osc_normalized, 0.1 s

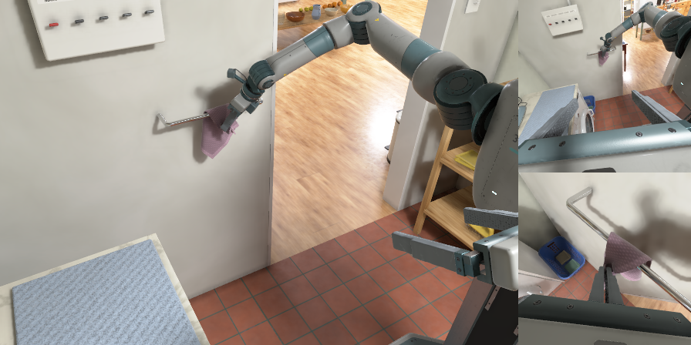R 379 -882 1024, 32 -44 -84, -81 -58 0, 4. L 443 26 1331, -5 -86 -51, -100 7 -3, 128. Camera 891 294 1763, -39 -71 -59, -88 48 0

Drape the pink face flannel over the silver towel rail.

[0.001, -0.021, -0.045, 0.000, 0.000, 0.000, 1.00, 0.000, 0.000, 0.000, 0.000, 0.000, 0.000, -1.00]
